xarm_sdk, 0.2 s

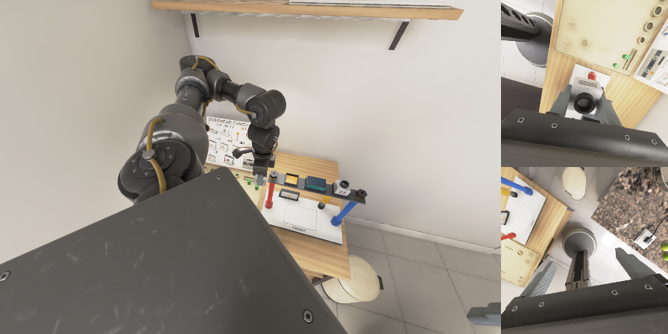R 352 -160 535, 0 0 -100, 0 -100 0, 110. L 338 382 323, 0 0 -100, 66 75 0, 45. Base. Head 58 49. Camera 93 66 834, 35 56 -75, 85 -53 0
right.set_servo_cartesian([352.0, -160.2, 535.5, -180.0, 0.0, 0.0])
right.set_gripper_position(850)
left.set_servo_cartesian([338.3, 382.4, 323.1, -180.0, 0.3, 138.7])
left.set_gripper_position(348)
base.move(0.0, 0.0, 0.0)
head.move(57.8, 48.6)

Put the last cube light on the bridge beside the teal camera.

right.set_servo_cartesian([351.6, -160.2, 535.9, -179.9, 0.0, 0.0])
left.set_servo_cartesian([378.0, 364.7, 364.9, -180.0, 0.3, 136.2])
left.set_gripper_position(274)
base.move(-0.1, 0.2, 0.0)
head.move(57.7, 48.6)
